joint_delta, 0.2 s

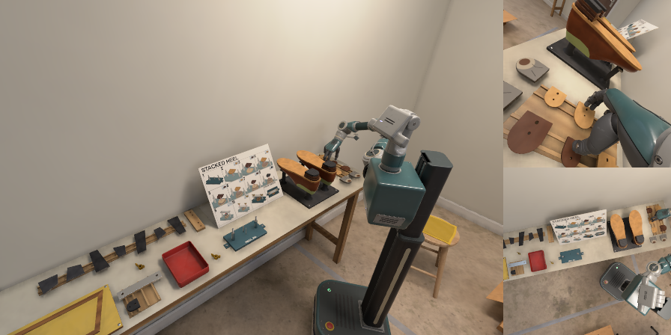R joints 62 117 -92 81 147 -71 -103, 206 -596 52, -1 0 -100, 66 75 -1, 71, tips 15 4 125, 24 89 126, 6 90 125, -10 40 66, -21 39 60. Torso joints 629. Base. Camera 376 986 937, 18 -83 -53, -97 -22 1

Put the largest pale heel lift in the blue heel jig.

R497494512515493509516501t500500500i500501500m500500500r500500500l500500500 B500500500
